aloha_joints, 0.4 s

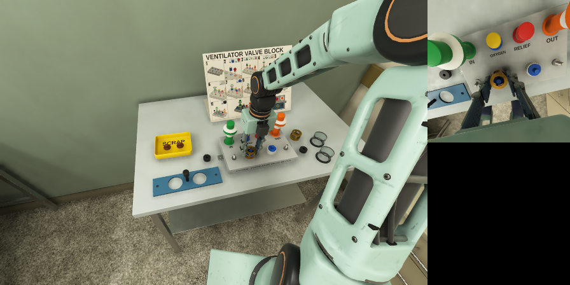R joints 18 24 31 115 -17 45 3, 453 63 66, 0 0 -100, 34 -94 0, 41. Torso joints 327. Base. Camera -2 145 611, 65 8 -75, 13 -99 0
[0.309, 0.417, 0.543, 2.012, -0.298, 0.789, 0.057, 0.29, 0.327, 0.000, 0.000, 0.000]

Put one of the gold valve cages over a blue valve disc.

[0.306, 0.422, 0.540, 2.014, -0.302, 0.782, 0.060, 0.39, 0.327, 0.000, 0.000, 0.000]
